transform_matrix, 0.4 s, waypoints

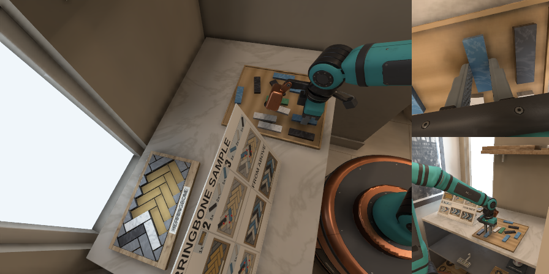R 452 -227 31, 0 0 -100, 14 99 0, 24. Base. Camera 623 198 649, 22 -43 -88, -97 -21 -14
matrix: -0.990 0.140 -0.001 0.452 0.140 0.990 -0.004 -0.227 0.000 -0.004 -1.000 0.031; gripper: 0.024
base: 0.000 0.000 0.000

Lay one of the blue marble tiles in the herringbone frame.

matrix: -0.953 0.302 -0.002 0.512 0.302 0.953 -0.004 -0.234 0.001 -0.004 -1.000 0.078; gripper: 0.000
